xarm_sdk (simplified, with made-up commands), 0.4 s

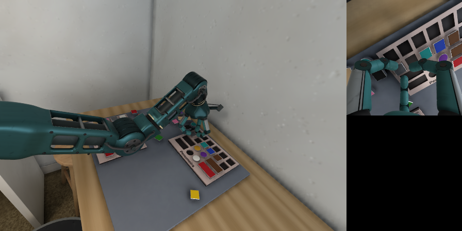R 667 38 30, 1 -19 -98, -82 -56 10, 29, tips 0 -24 137, 17 10 136, -22 13 137. Base. Camera 283 -324 476, 47 66 -58, 86 -50 12
arm.set_servo_cartesian([667.4, 38.1, 30.4, 174.0, -9.2, -54.6])
arm.set_gripper_position(168)
arm.move_thumb(0.0, -23.7, 137.5)
arm.move_index(17.3, 10.0, 135.6)
arm.move_middle(-21.7, 12.5, 137.3)
base.move(0.0, 0.0, 0.0)

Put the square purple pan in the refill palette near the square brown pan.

arm.set_servo_cartesian([678.5, 85.0, 35.1, 180.0, -5.3, -46.4])
arm.set_gripper_position(232)
arm.move_thumb(0.0, -28.7, 136.5)
arm.move_index(24.7, 14.0, 136.5)
arm.move_middle(-24.5, 14.0, 136.1)
